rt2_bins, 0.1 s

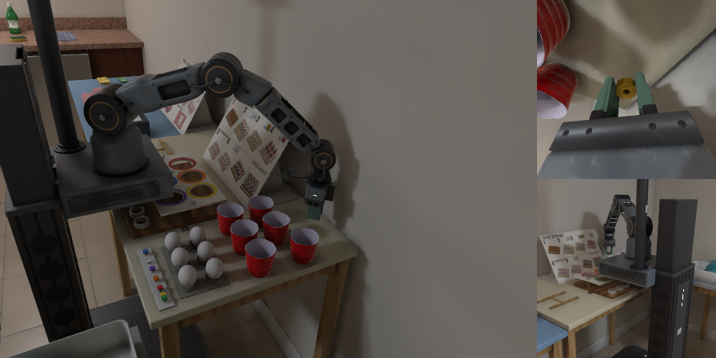R 541 -307 68, 1 -1 -100, 73 68 0, 27. Base. Camera -64 -1050 705, 44 75 -49, 88 -48 6

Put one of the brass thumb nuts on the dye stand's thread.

0 115 139 136 128 128 140 255 128 128 128
